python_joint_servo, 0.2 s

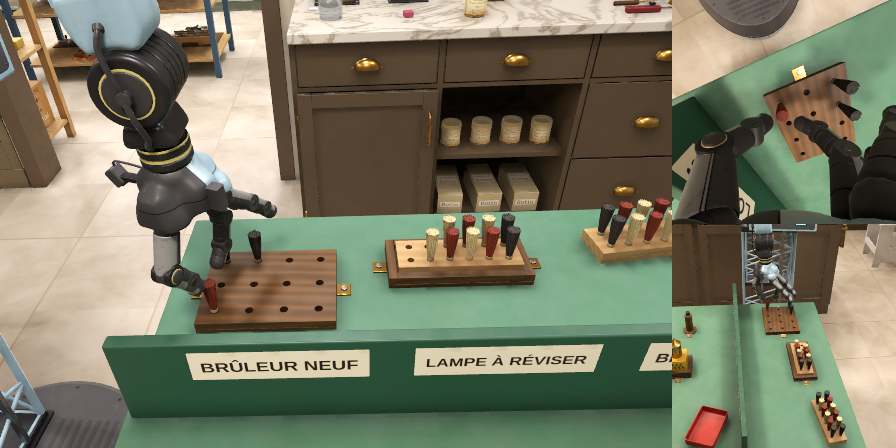R joints 16 39 10 133 -9 7 -68, 520 -38 100, 4 8 -100, 37 93 9, 27, tips 0 -27 176, 30 124 157, 0 24 178, -30 125 157. Torso joints 670. Base. Camera 746 -587 574, -7 81 -59, 100 6 -4
arm.servo_j([0.284, 0.677, 0.168, 2.328, -0.159, 0.116, -1.189])
arm.gripper.move(0.027)
arm.move_thumb(0.000, -0.027, 0.176)
arm.move_index(0.030, 0.124, 0.157)
arm.move_middle(0.000, 0.024, 0.178)
arm.move_ring(-0.030, 0.125, 0.157)
torso.move(0.670)
base.move(0.000, 0.000, 0.000)

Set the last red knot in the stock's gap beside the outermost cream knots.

arm.servo_j([0.267, 0.719, 0.151, 2.319, -0.163, 0.087, -1.184])
